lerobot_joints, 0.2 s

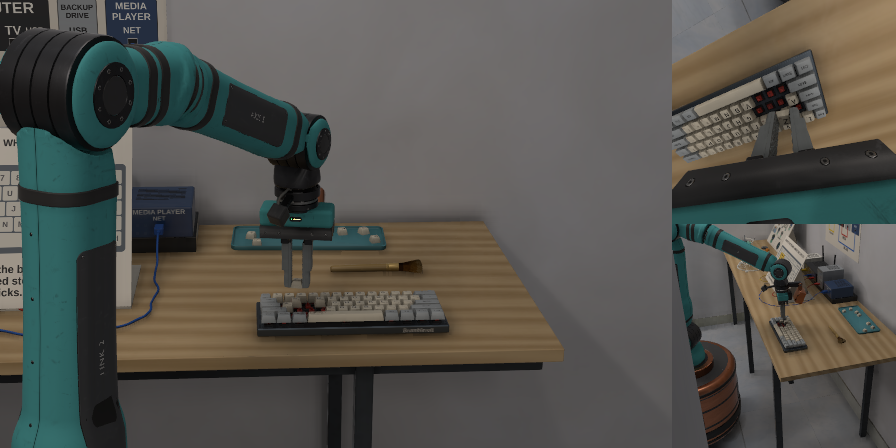R joints -17 -1 115 0 66 -21, 591 166 835, 0 0 -100, -62 78 0, 17. Base. Camera -563 -982 1486, 69 64 -33, 68 -73 1
{"j1.pos": -17.4, "j2.pos": -1.3, "j3.pos": 114.6, "j4.pos": 0.1, "j5.pos": 66.3, "j6.pos": -21.1, "grip.pos": 15, "forward.pos": 0.0, "left.pos": 0.0, "turn_left.pos": 0.0}

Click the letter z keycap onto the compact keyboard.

{"j1.pos": -16.6, "j2.pos": -3.1, "j3.pos": 117.4, "j4.pos": 0.1, "j5.pos": 65.4, "j6.pos": -30.8, "grip.pos": 10, "forward.pos": 0.0, "left.pos": 0.1, "turn_left.pos": 0.0}
